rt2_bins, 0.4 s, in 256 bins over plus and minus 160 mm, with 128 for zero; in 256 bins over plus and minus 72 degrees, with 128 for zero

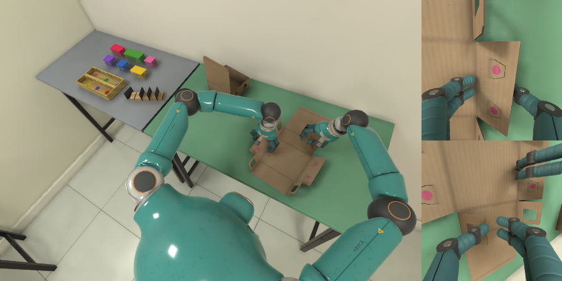R 589 -47 970, 1 45 -89, 3 89 45, 12, tips 0 -13 144, 12 16 147, -12 16 147. L 493 104 920, 0 5 -100, 1 100 5, 54, tips 0 36 146, 12 -35 147, -12 -36 147. Base. Camera 9 -126 1811, 35 41 -84, 62 -78 -13

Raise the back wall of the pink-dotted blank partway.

0 150 93 148 146 128 122 224 128 127 128 128 128 128 128 128 128 128 128 128 128 128 128 129 128 128 128 128 128 128 128 129 128 128 128 128
